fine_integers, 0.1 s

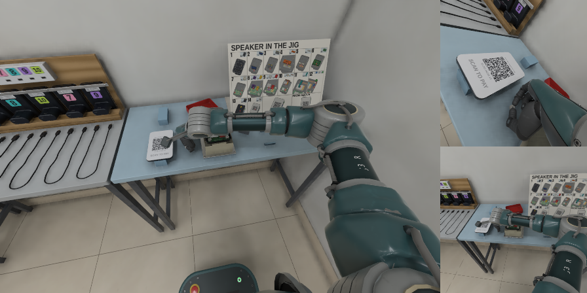R 555 37 -1, 1 0 -100, 89 46 1, 1, tips 18 35 106, 19 56 108, 7 45 63, -10 43 56, -22 42 51. Base. Camera 130 -16 493, 63 -11 -77, -18 -98 0
55546,3740,-105,16257,26805,52,82,1789,3464,10587,1854,5617,10791,662,4477,6280,-1021,4336,5592,-2221,4223,5074,0,0,0

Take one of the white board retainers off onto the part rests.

55530,3787,-318,16243,26810,55,0,1843,3920,10379,1921,5197,10573,661,4500,6356,-1066,4281,5655,-2187,4230,5082,3,-1,0
